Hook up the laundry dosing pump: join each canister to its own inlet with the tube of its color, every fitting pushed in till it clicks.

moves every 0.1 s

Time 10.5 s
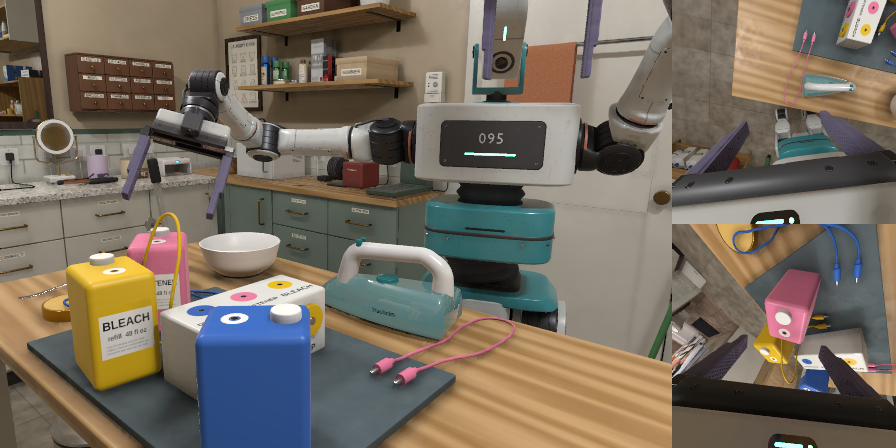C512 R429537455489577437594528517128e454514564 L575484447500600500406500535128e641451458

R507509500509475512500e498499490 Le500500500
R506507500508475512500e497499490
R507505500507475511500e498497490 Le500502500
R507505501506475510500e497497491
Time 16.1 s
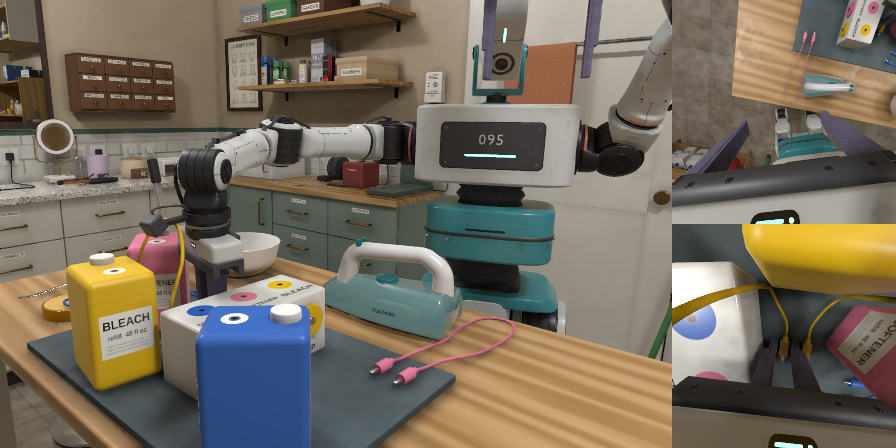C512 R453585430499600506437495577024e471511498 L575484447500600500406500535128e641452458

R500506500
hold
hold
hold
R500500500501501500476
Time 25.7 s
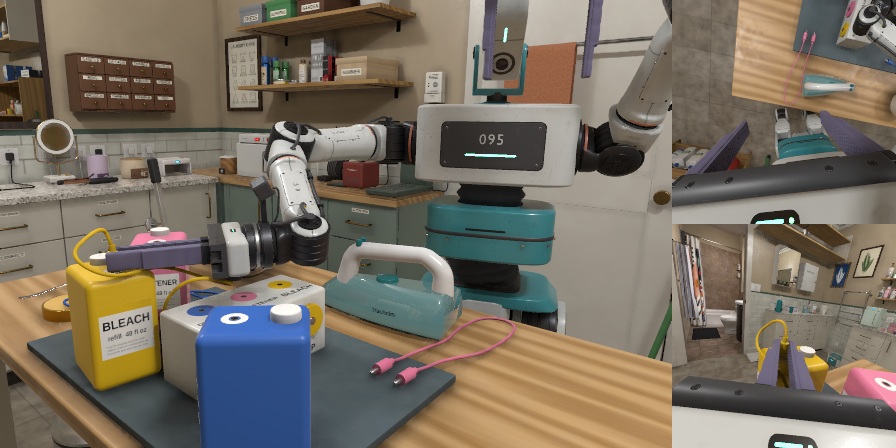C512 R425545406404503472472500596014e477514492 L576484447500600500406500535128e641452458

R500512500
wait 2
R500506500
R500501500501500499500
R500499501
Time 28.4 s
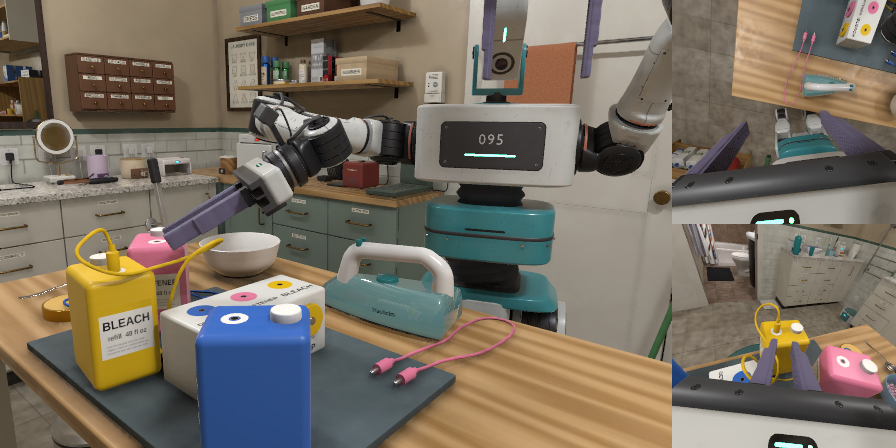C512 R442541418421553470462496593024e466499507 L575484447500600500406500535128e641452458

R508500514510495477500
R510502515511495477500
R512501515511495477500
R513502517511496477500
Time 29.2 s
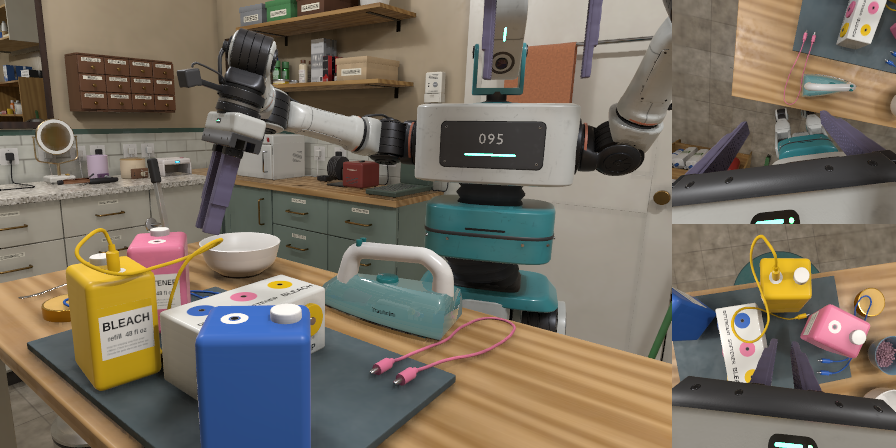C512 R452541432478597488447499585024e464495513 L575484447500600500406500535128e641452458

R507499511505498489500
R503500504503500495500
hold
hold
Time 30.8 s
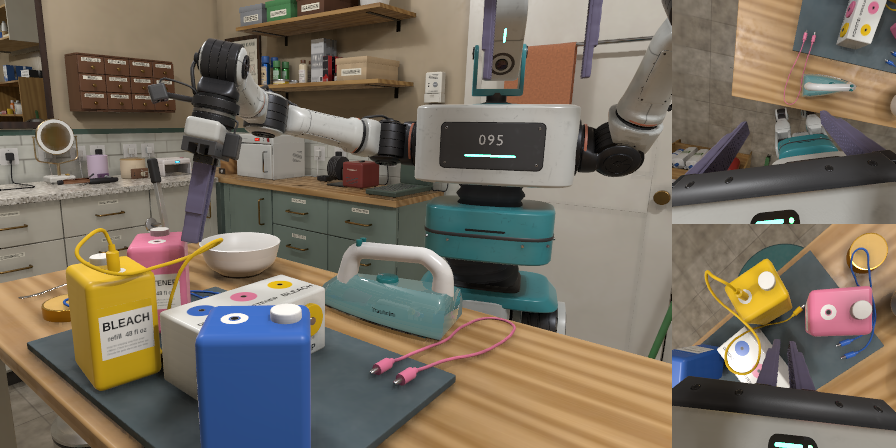C512 R445545430481597483498517599014e462498514 L575484447500600500406500535128e641452458

R486506492490523499500
R486506494491523499500
R487506498492524499500
R488506501493524499500
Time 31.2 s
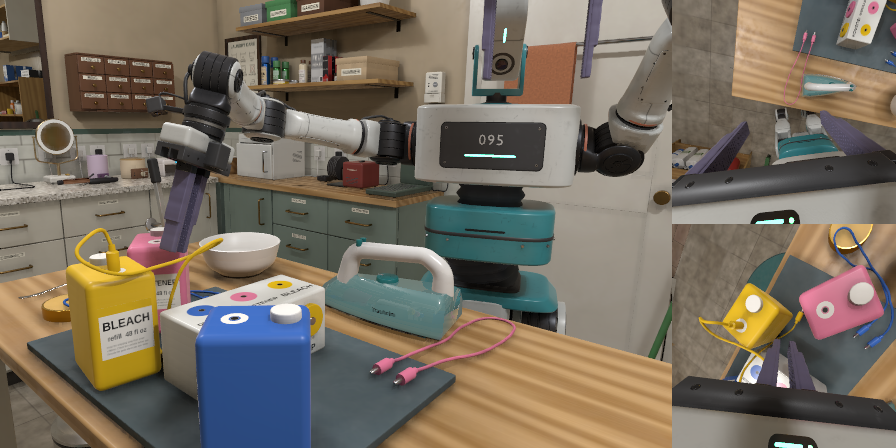C512 R439548427476594478533530590014e461500516 L575484447500600500406500535128e641452458

R489508504495524500500
R489510506497522501500
R491512503498515501500
R493511499499507500500
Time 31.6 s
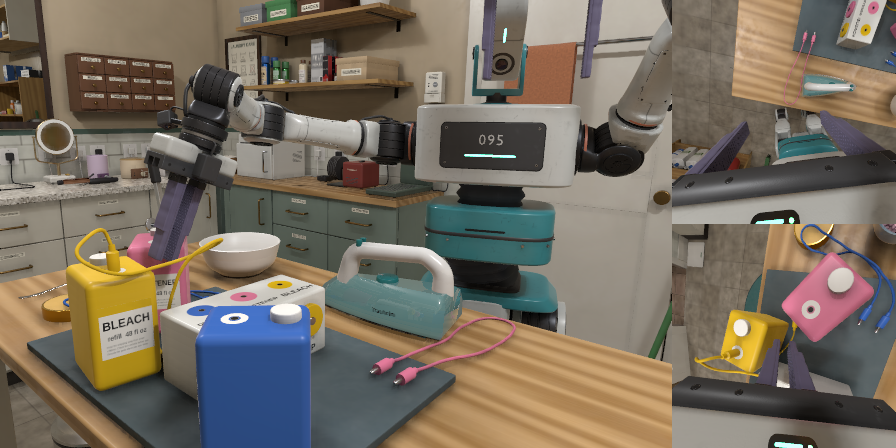C512 R434552429469593481558535573014e461502516 L575484447500600500406500535128e641452458

R496507498500502500500
hold
hold
hold
hold
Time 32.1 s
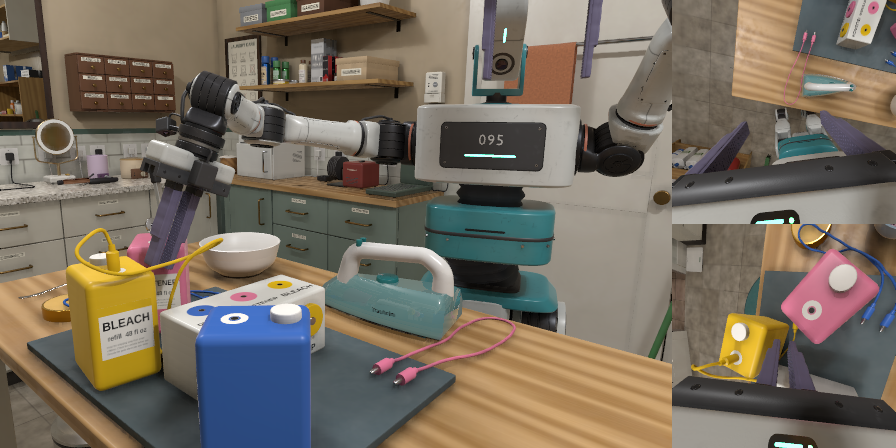C512 R433554428469593481560535572014e461503515 L575484447500600500406500535128e641452458

R499511499500501501500e500499499
R498523498e499506500
R496534497e499512499
R495540496
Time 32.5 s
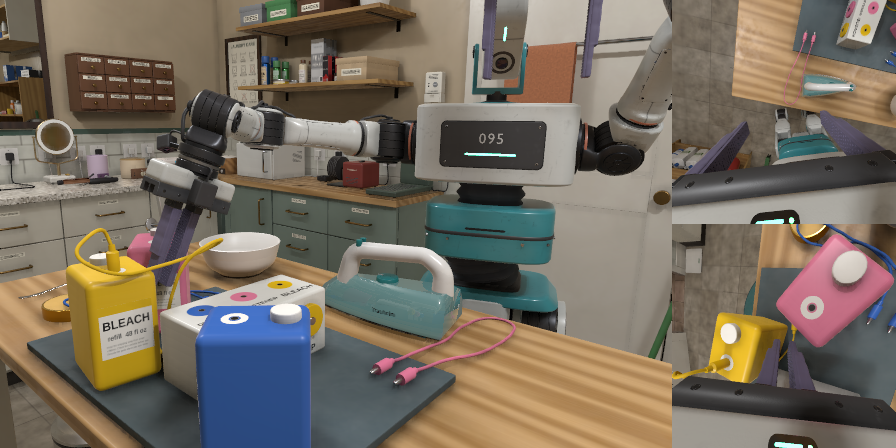C512 R432563428468593482560535572014e461505515 L576484447500600500406500535128e641452458

R496541497
R498538498
R498531499
R498524499
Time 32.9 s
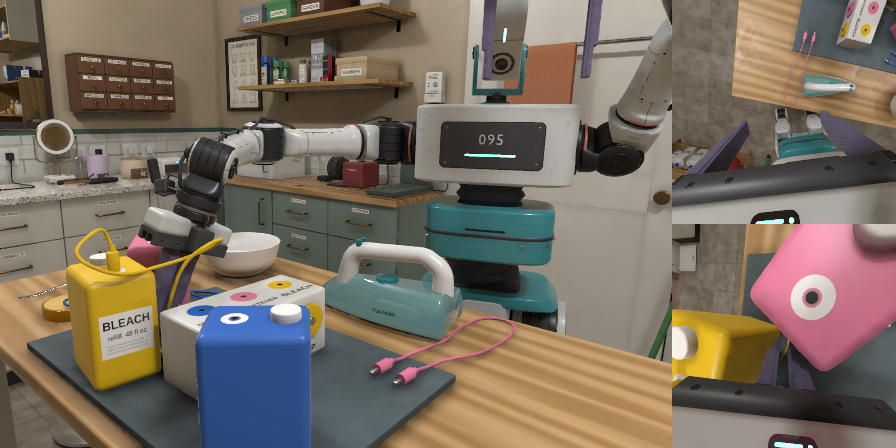C512 R431579427468593482560535572014e461512513 L575484447500600500406500535128e641452458

R498517499
R499511500
R500505500
hold
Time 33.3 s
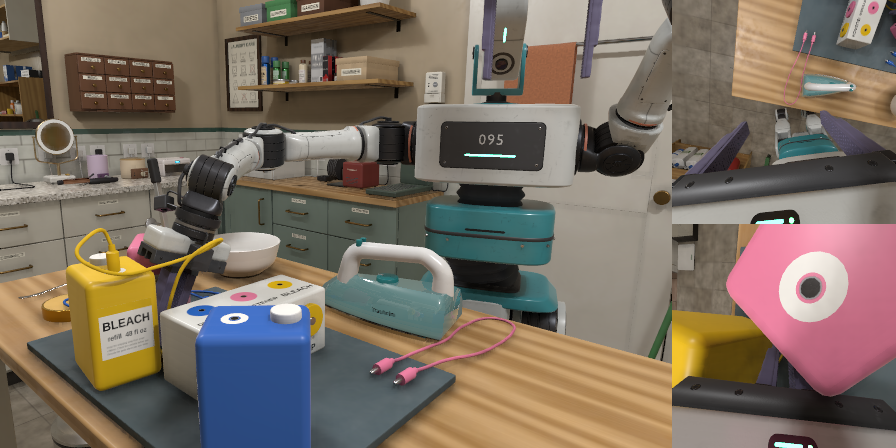C512 R430585426468593482560535572014e461515513 L575484447500600500406500535128e641452458

R500501500
hold
hold
R500502500500500500486
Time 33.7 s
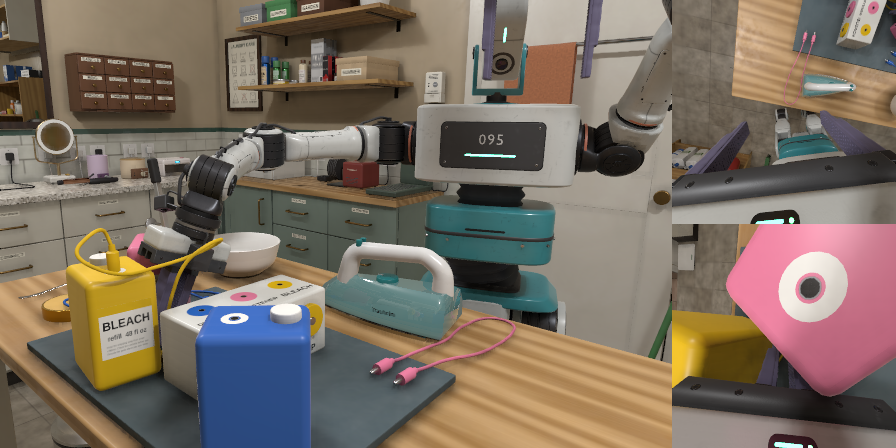C512 R430585426468593482560535572014e461515513 L576484447500600500406500535128e641452458

hold
R500503500
hold
hold
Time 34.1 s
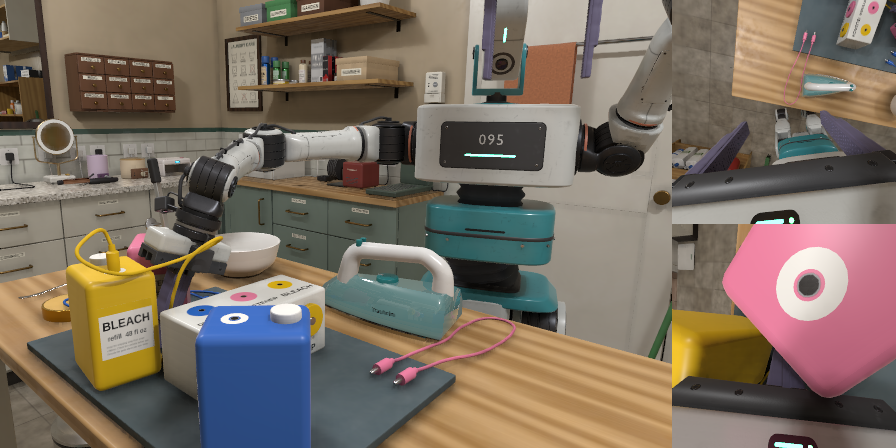C512 R430585426468593482560535572000e461515513 L576484447500600500406500535128e641452458

hold
hold
hold
R505500500501502499500
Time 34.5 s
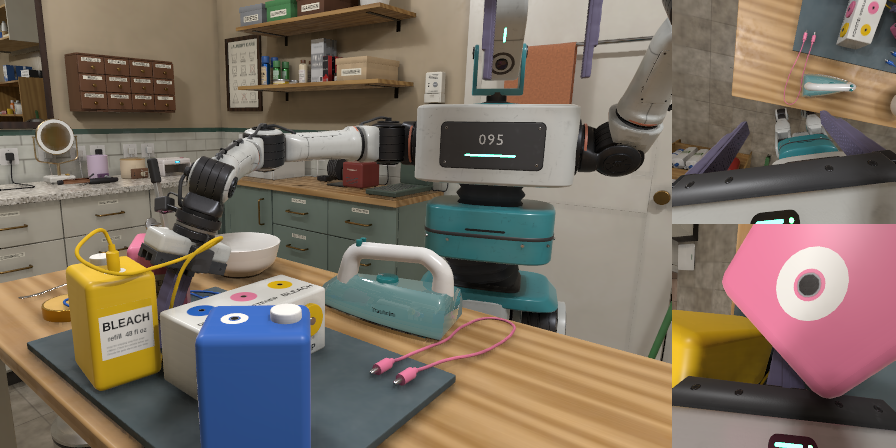C512 R430585426468593481560535572000e461515513 L576484447500600500406500535128e641452458

R510499500502505497500
R515498499502507495500
R518497499502508495500
R516497499502508495500
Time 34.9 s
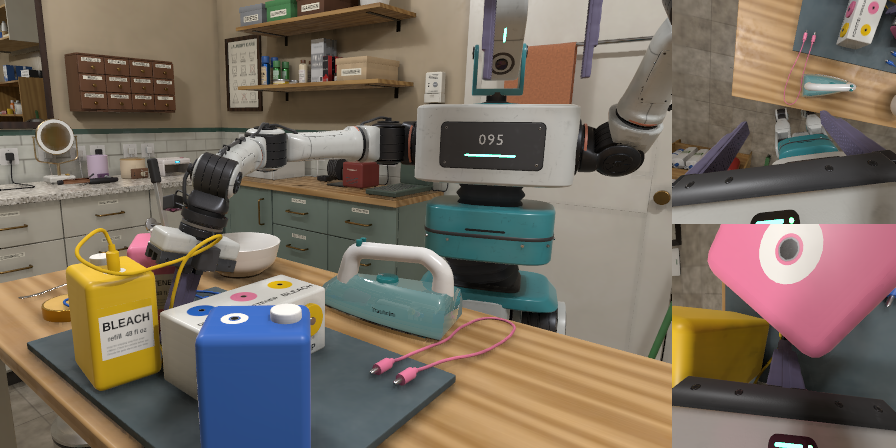C512 R436584426472595487569529567000e463515510 L575484447500600500406500535128e641452458

R513498499501506496500
R507499500501503498500
hold
hold
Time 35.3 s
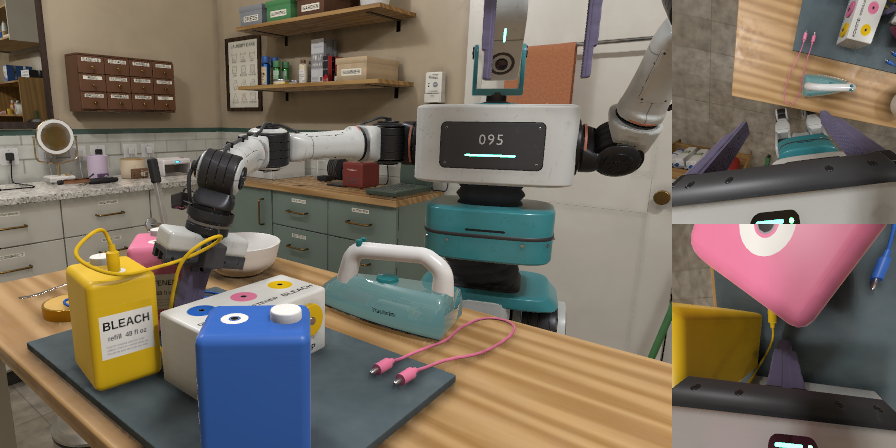C512 R440584426474596490573526563000e464514508 L575484447500600500406500535128e641452458

hold
R493493500497499501517
R485487500495497502500
R480490501494496503500e490495517
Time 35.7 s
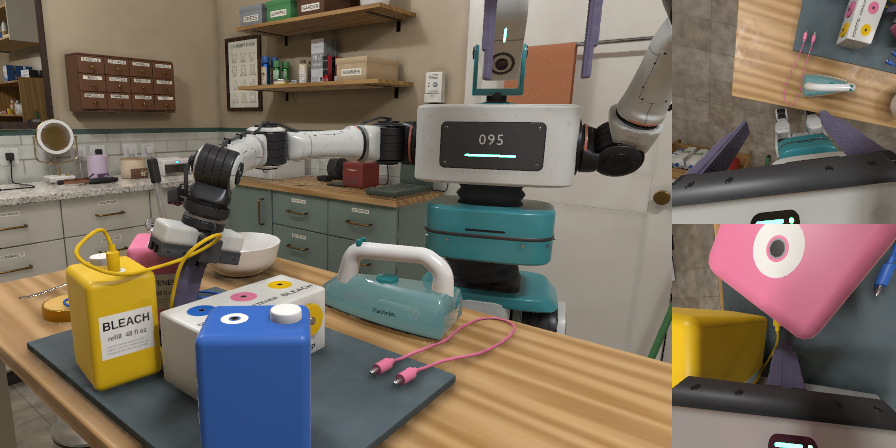C512 R437581426473595486572529563000e463514510 L575484447500600500406500535128e641452458

R479497501493495504500e491497517
R485505501
R494511500
R499512499
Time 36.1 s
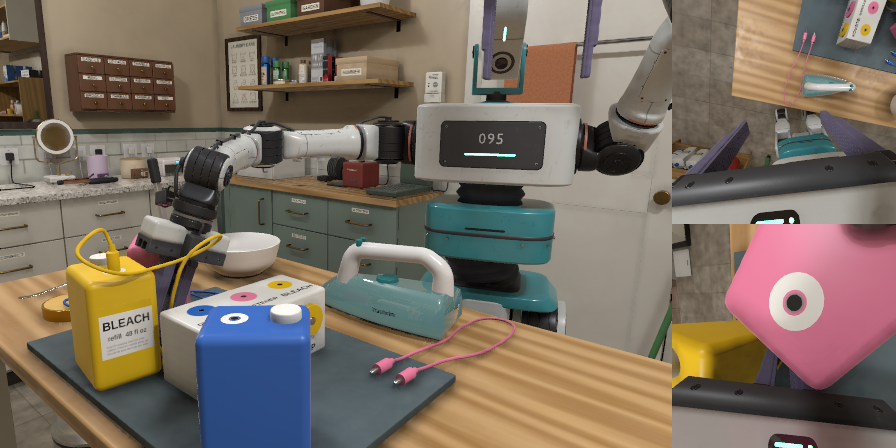C512 R430582426471593479568536565017e460514515 L575484447500600500406500535128e641452458

R500509500
R500505500
R500502500
hold
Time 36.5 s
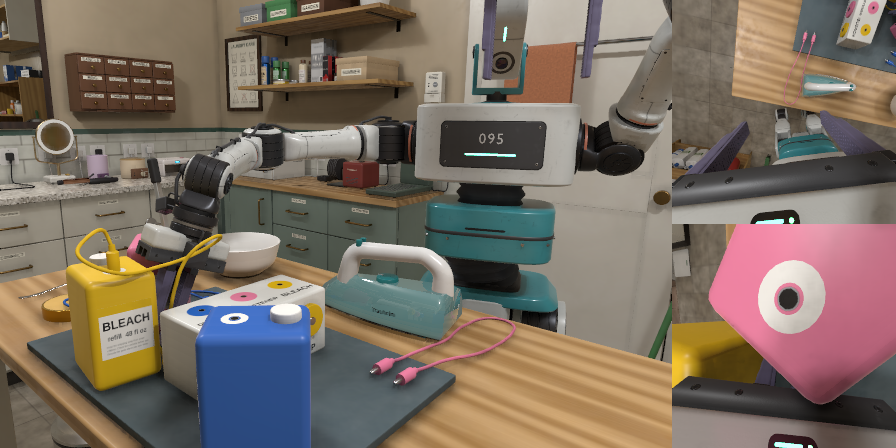C512 R430585426471593479568536564017e461515515 L576484447500600500406500535128e641452458

hold
hold
R500502500500500500483
R500503500
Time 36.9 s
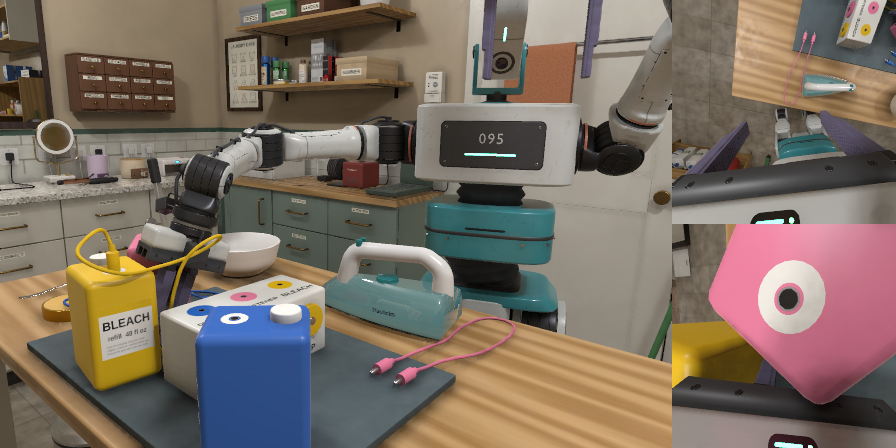C512 R430585426471593479568536564017e460515515 L576484447500600500406500535128e641452458

hold
hold
hold
hold
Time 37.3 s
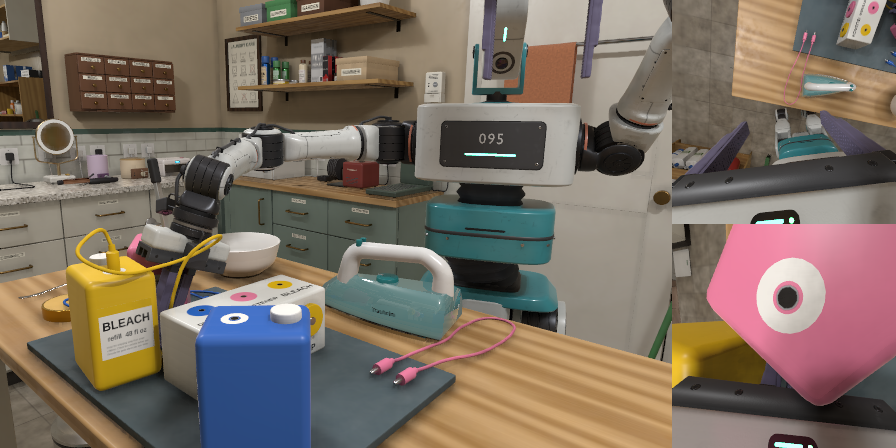C512 R430585426470593479568536564007e460515515 L576484447500600500406500535128e641452458

R511499498502503498500
R522496496504506495500
R527491495505509493500
R527489497506513492500
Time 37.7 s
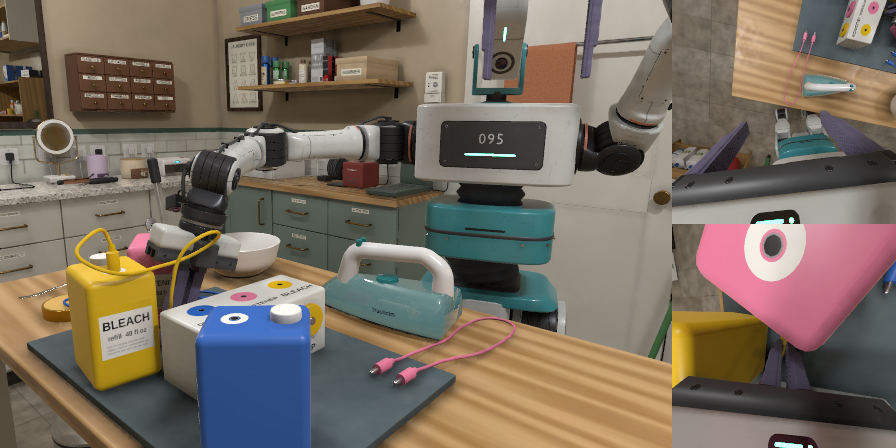C512 R438583425475596486575528560007e463514509 L575484447500600500406500535128e641452458

R525489500506518491500
R521489502505521491500
R517492505504523491500
R513495509503524492500
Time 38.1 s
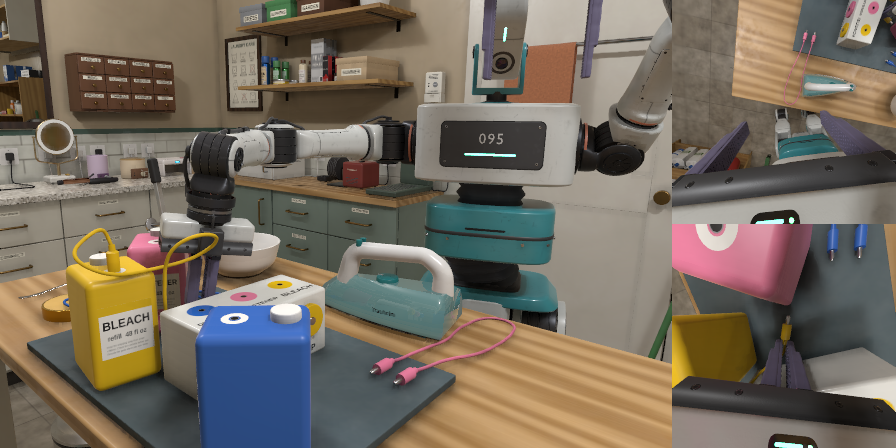C512 R447579426486599499593513536007e469512501 L575484447500600500406500535128e641452458

R511498511502523494500
R510500513501523495500e497498504 Le500501500
R509501514501523495500e494497509
R508500515500523496500
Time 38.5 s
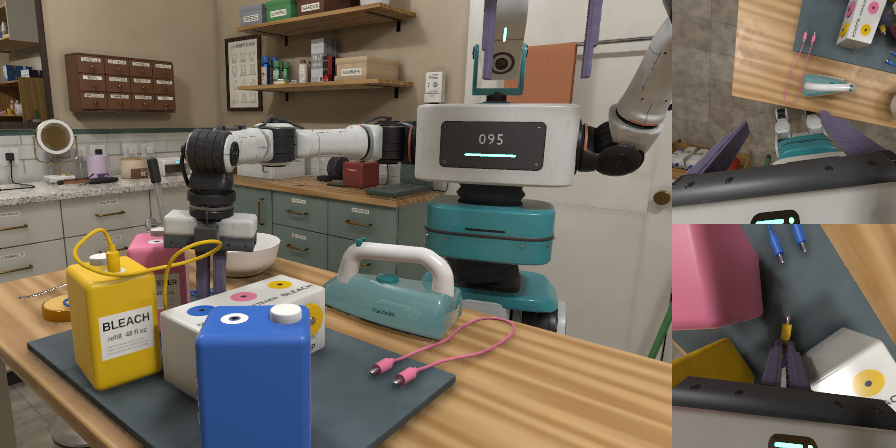C512 R452578432495600505600505501007e468512503 L576484447500600500406500535128e641452458

R509500517500524497500
R509502519499526497500
R509507522499527498500
R508512524500525498500
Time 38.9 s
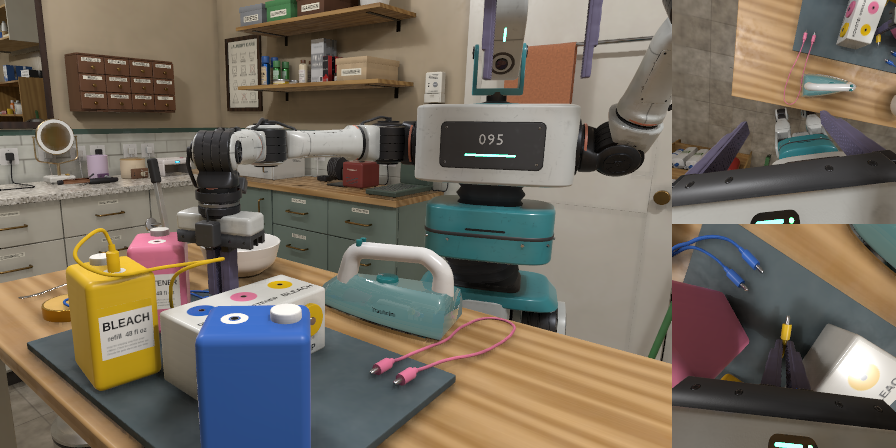C512 R456580440500600504593501463007e462513512 L575484447500600500406500535128e641452458

R507514520500517498500
R505514514500510499500
R503509507
hold
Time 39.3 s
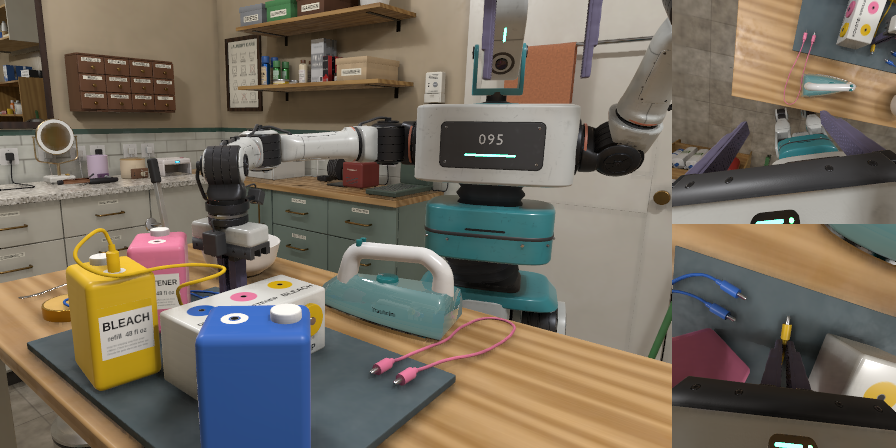C512 R458585446502600504585500447007e458516519 L575484447500600500406500535128e641452458

hold
R500501500
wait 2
R500501500500501500525
hold
R500501500500500500500
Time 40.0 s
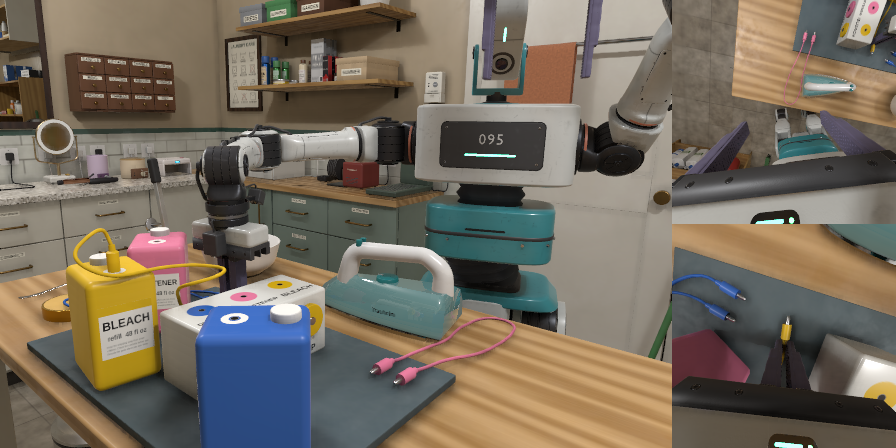C512 R458585447502600504584500446011e459516519 L575484447500600500406500535128e641452458

hold
hold
hold
R500494500500499500500
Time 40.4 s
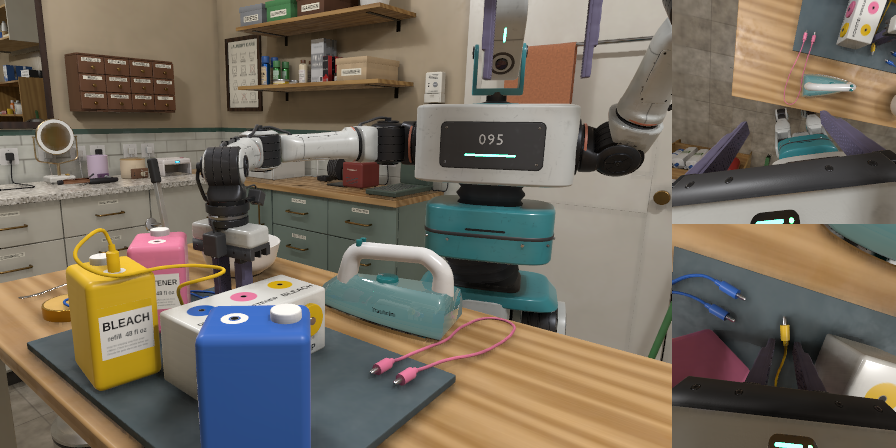C512 R458585447502600504584500446032e459516519 L575484447500600500406500535128e641452458

R500485500500498500500
R500477499498492500500
R501473499496483501500
R501475499496477501500e498488506
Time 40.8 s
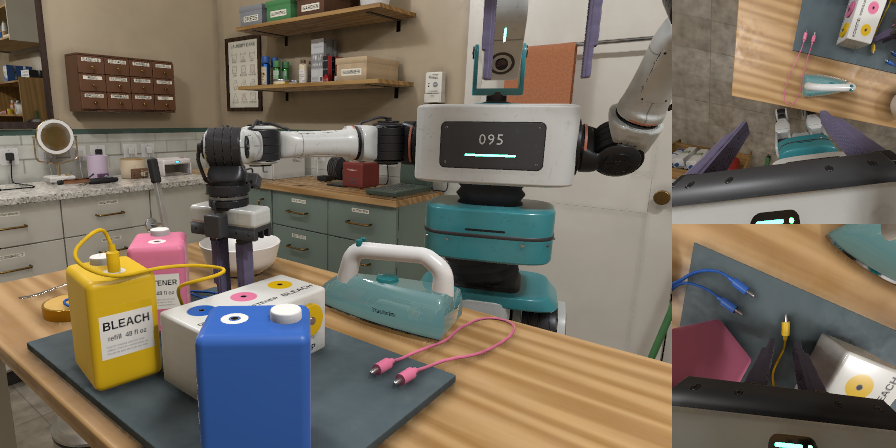C512 R458576446502600501591499459032e458513521 L575484447500600500406500535128e641452458

R501483498496474501500
R502490498496473501500
R501495499496473502500
R501497499496473502500
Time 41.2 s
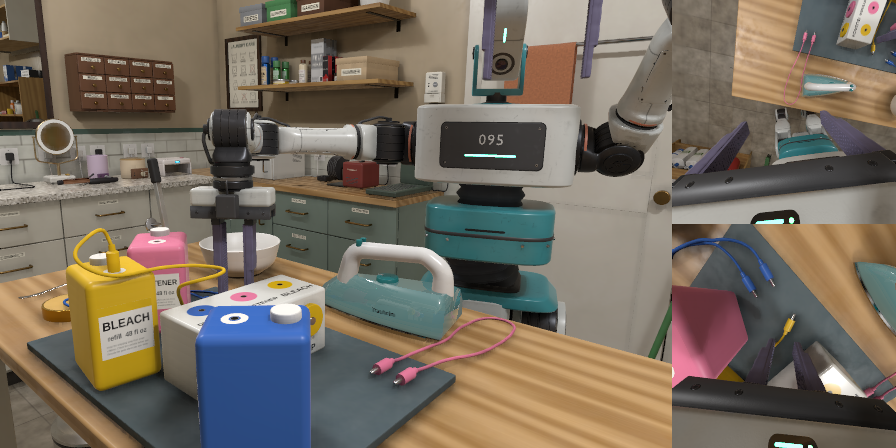C512 R458571446500600495600500498032e457511524 L575484447500600500406500535128e641452458

R502499499497472502500
R502499499498472501500
R502499499498473501500
R501499499499474500500e500497501
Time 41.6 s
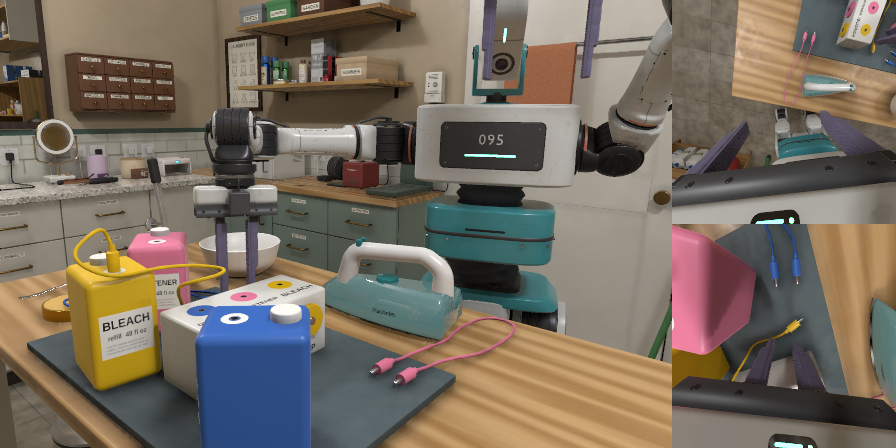C512 R459570445501600491592503539032e456512526 L575484447500600500406500535128e641452458

R501499500500474499500
R502498500500473498500
R502498501501473498500
R501497502501474498500
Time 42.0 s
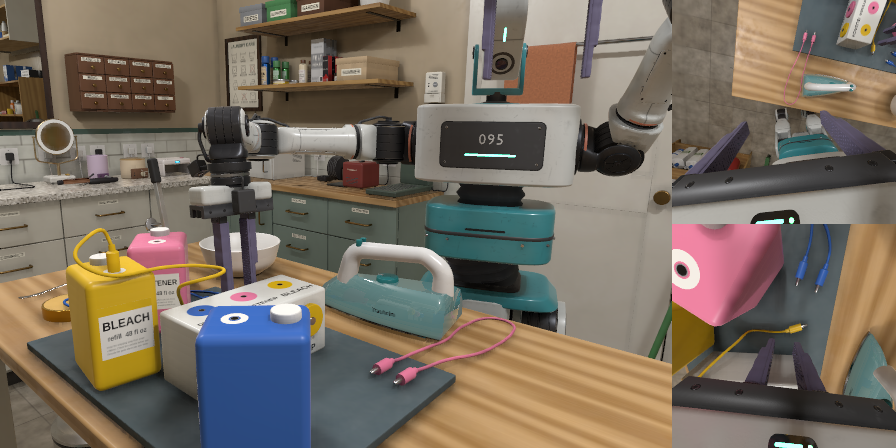C512 R460570445507600493569500572032e456511525 L575484447500600500406500535128e641452458

R501497502501474497500
R501497502501473497500
R501497503501473498500
R501497503500474499500
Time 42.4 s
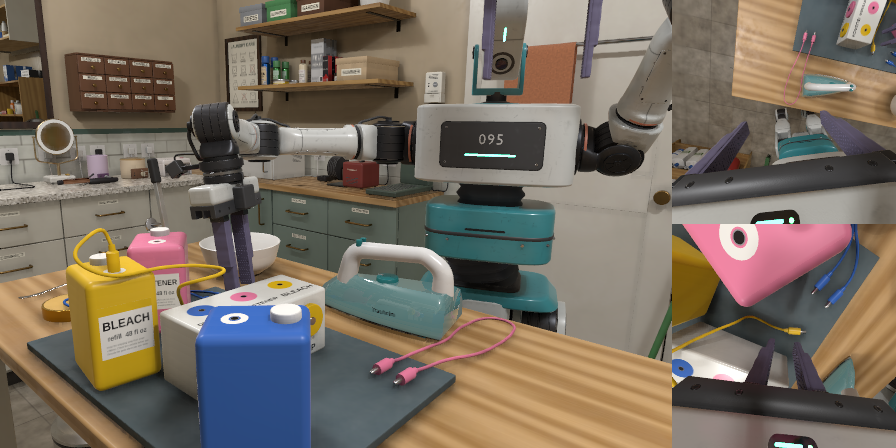C512 R460568446512599499534497594032e457511522 L575484447500600500406500535128e641452458

R500497503500474499500e502497496
R500498504500473499500
R501498504500472499500
R501498503500473499500
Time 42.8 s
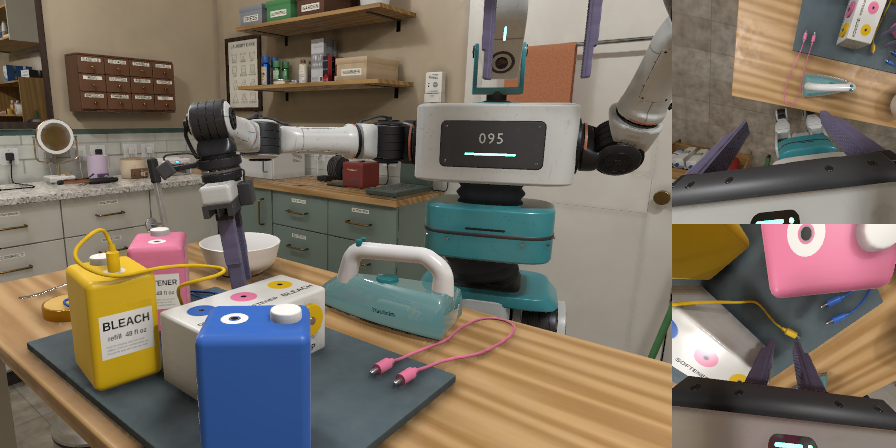C512 R461567448514599504494497600032e458511520 L575484447500600500406500535128e641452458

R500498503500473499500
R500499504499472499500
R501501504499472498500e501497499
R501502504500472498500
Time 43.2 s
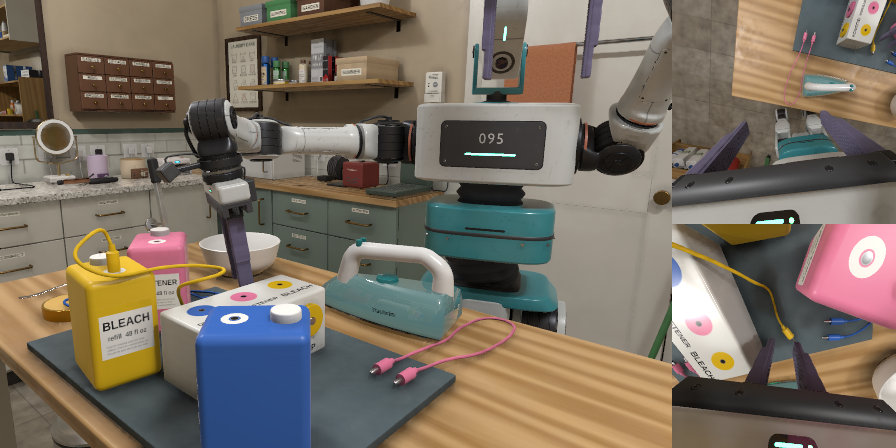C512 R461567450513599509453498588032e459510518 L575484447500600500406500535128e641452458

R501503504500473499500
R501507504500473499500
R500511504500473499500
R500514503500479499500
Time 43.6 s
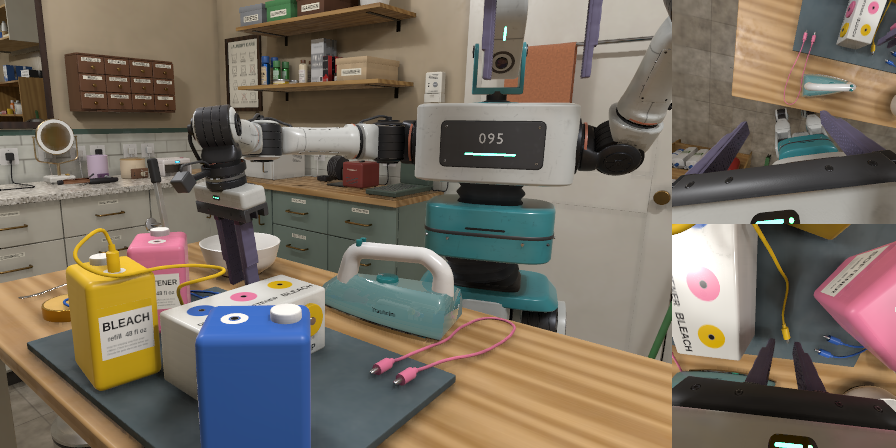C512 R461570451510599514421499562032e459511517 L575484447500600500406500535128e641452458

R500515501500488499500
R500512500500494499500
R500505500500498500500
R500501500
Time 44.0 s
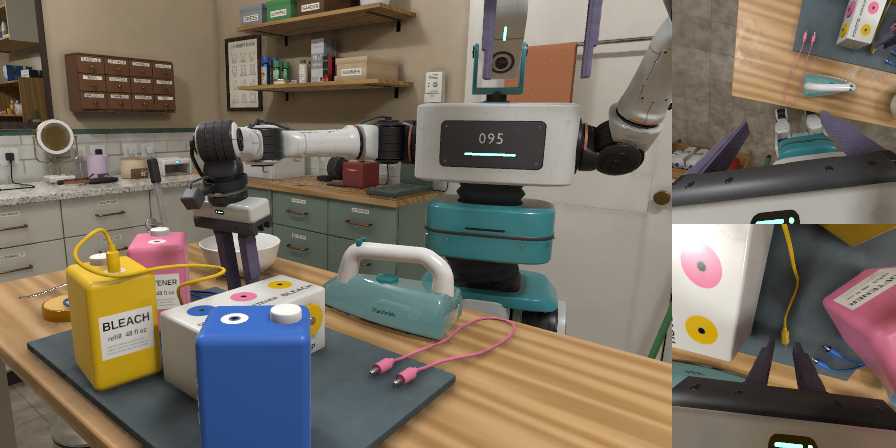C512 R461574452509598515414500551032e460513516 L575484447500600500406500535128e641452458

hold
hold
R499509500500491500500
R499517499500483500500
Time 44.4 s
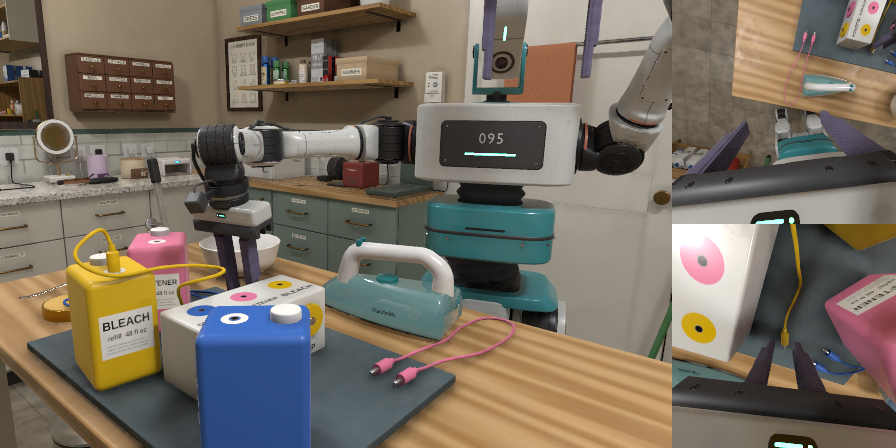C512 R461577452508598516410500543032e460514516 L575484447500600500406500535128e641452458

R500521499500486500500
R499520500500493500500
R499516501
R500511500e500501499
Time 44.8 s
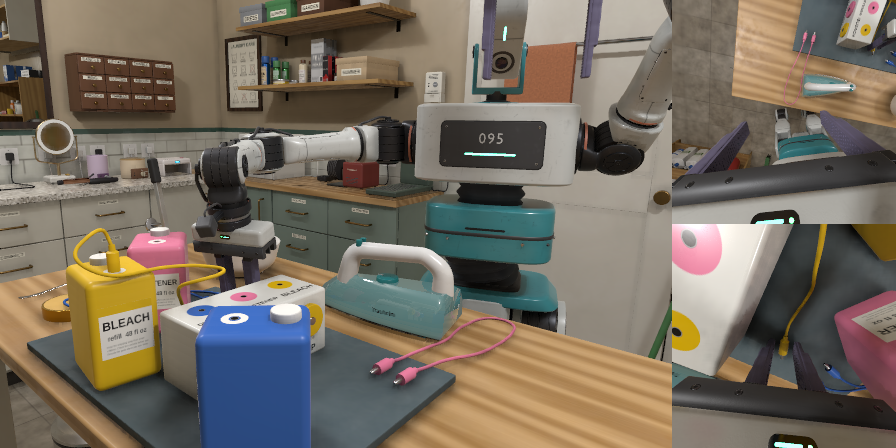C512 R461585452506598517406500534032e460517515 L575484447500600500406500535128e641452458

R500506500
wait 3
R500500500500500500468
hold
hold
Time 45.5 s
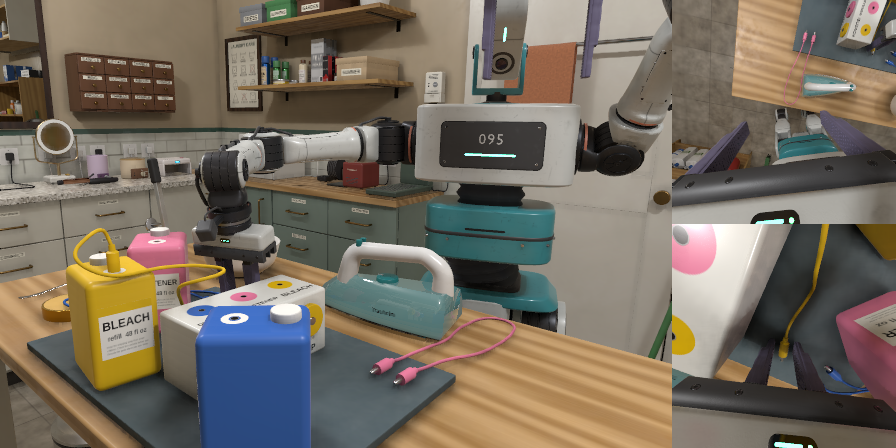C512 R461586452506598517406500534032e460517516 L575484447500600500406500535128e641452458

hold
hold
hold
hold
hold
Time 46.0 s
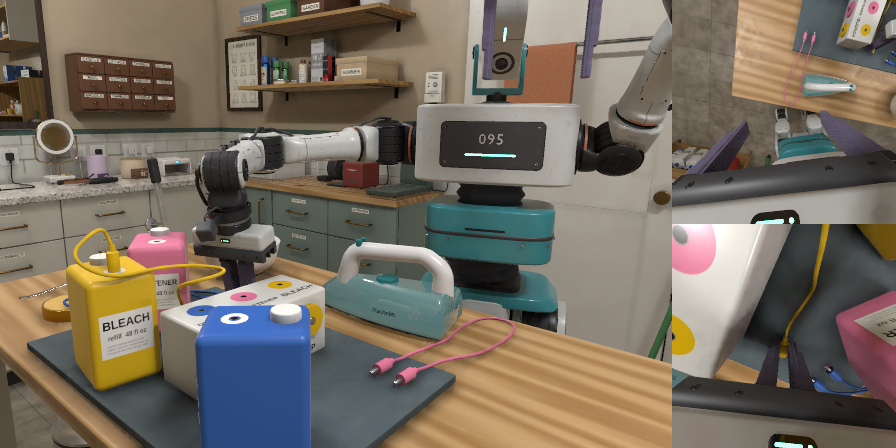C512 R461586452506598517406500534015e460517516 L575484447500600500406500535128e641452458

R500489500
R500477499499500501500
R499465496494500505500
R499461493490499509500
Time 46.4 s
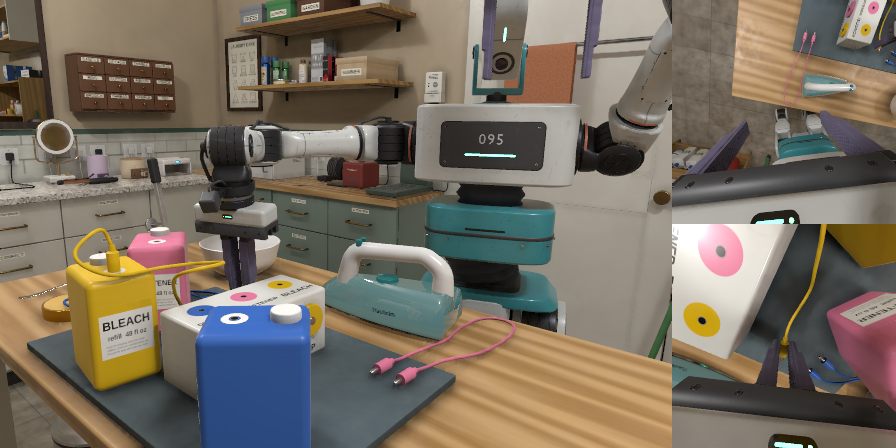C512 R460574450501599510406497534015e459514517 L575484447500600500406500535128e641452458

R498468489484499512500
R497481485480499514500
R496488484477498513500
R496490486475498511500e491501539
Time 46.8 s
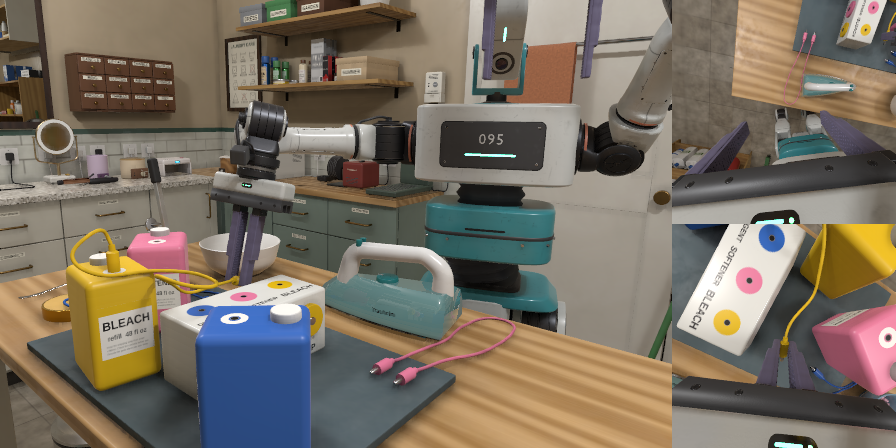C512 R459566444481596479407490534015e455511529 L575484447500600500406500535128e641452458

R496488489473499510500e492502544
R497485491473499509500
R500482491473498508500
R502480491473498507500
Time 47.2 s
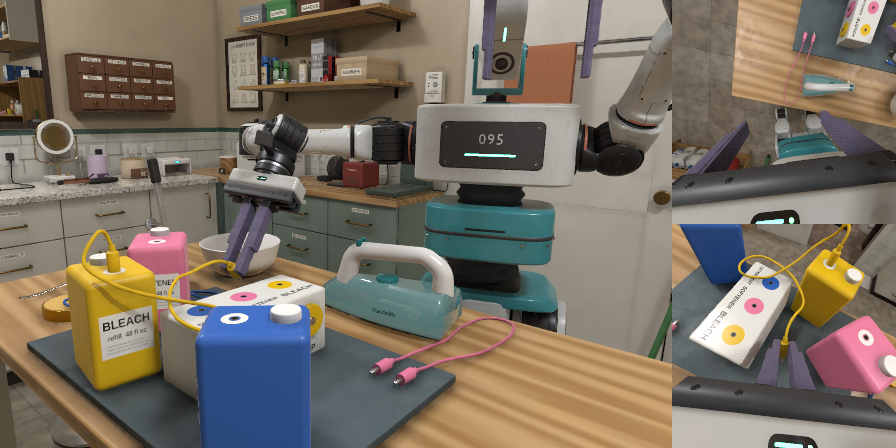C512 R458559440471576442407492537015e453513547 L575484447500600500406500535128e641452458

R506479491474499507500
R510478491475498506500
R515479489476496506500
R520479488478495506500
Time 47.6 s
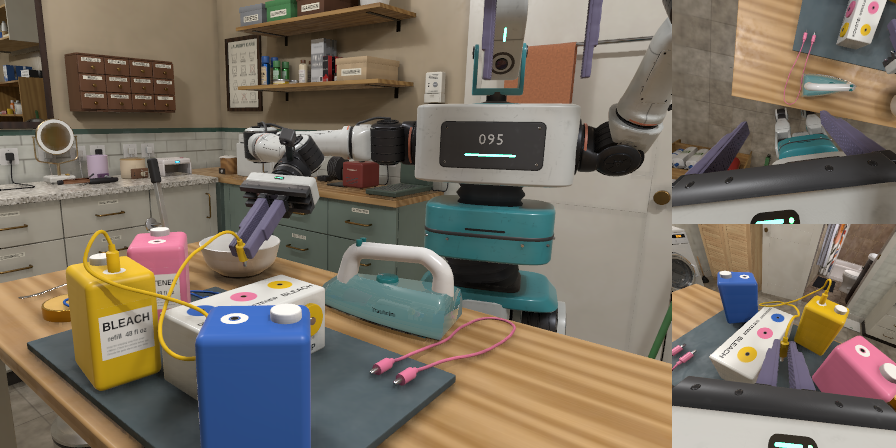C512 R464550436468547418406498535015e453515559 L575484447500600500406500535128e641452458

R525480486480494506500
R528485485482493505500
R528498486484493504500
R525511489487494503500
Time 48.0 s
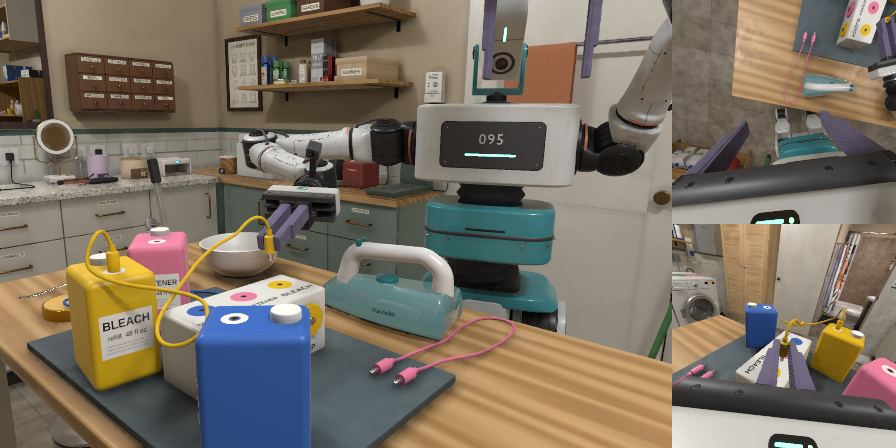C512 R476546430475522406403500526015e453519557 L575484447500600500406500535128e641452458

R515517493492496502500
R505516498
R500510500
R499503500500500500500
